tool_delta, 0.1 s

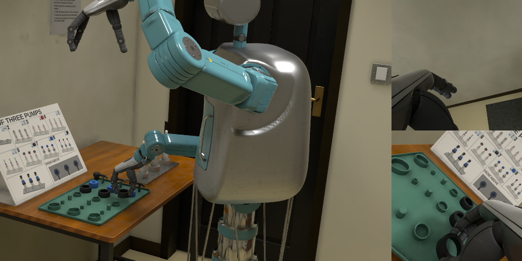R -206 721 1792, 0 100 0, -92 0 40, 36, tips 15 21 124, 21 72 126, 4 71 125. L -221 156 1294, 0 100 0, 99 0 11, 96, tips 15 12 123, 21 -106 124, 4 -106 125. Base. Camera 761, 2 26 97, 100 -7 0

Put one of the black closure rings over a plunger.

R498500455500500500485t501512498i499492498m500496499 L500500500 B500500500
